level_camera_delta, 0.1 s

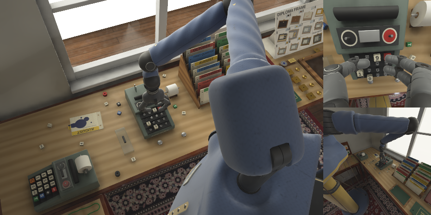R 7 1262 801, 7 100 2, 95 -7 30, 34, tips 0 -29 159, 15 28 160, -15 27 160. Base. Camera 1357, 3 84 54, 100 -3 0

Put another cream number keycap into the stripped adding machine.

R486487493500497500501t500500501i500500500m500499500 B500500500
